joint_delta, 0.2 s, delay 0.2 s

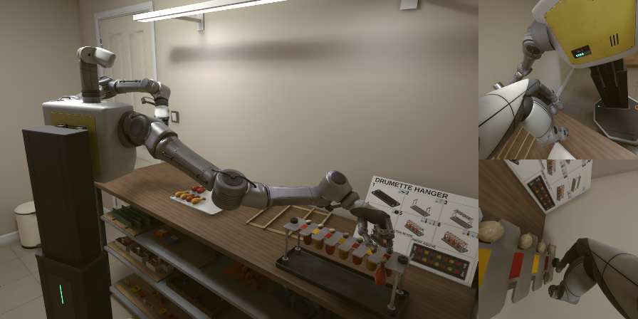R joints -20 64 31 55 10 -60 14, 92 -1051 194, -66 -33 -67, 46 -89 -1, 16, tips 15 28 134, 16 74 135, 7 47 80, -11 44 71. L joints 97 40 -65 121 132 -65 -45, 374 -68 388, 0 0 -100, 79 61 0, 35, tips 14 -25 134, 25 -77 136, 7 -76 135, -11 -44 71. Torso joints 874. Base. Camera -832 -964 691, 89 36 -27, 38 -92 2

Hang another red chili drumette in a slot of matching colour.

R406456557767570384451499t500500500i499500500m500501500r500500500 L500500500499500500499500t500500500r500500499 B500500500
